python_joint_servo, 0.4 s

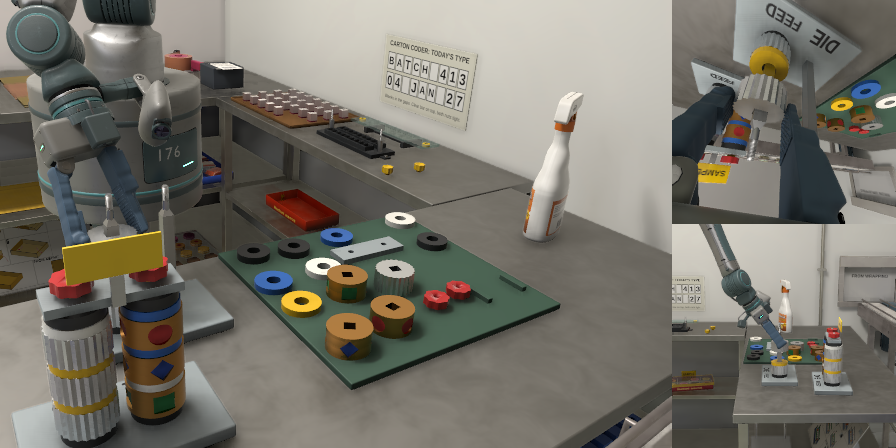R joints 49 40 112 90 25 -121, 508 -388 147, 60 -4 -80, 18 98 9, 59. Torso joints 249. Camera 1083 -844 477, -48 78 -41, 83 55 7
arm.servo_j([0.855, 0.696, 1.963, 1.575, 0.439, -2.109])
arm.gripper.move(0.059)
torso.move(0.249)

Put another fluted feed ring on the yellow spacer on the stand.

arm.servo_j([0.853, 0.777, 1.956, 1.739, 0.443, -2.290])
arm.gripper.move(0.044)
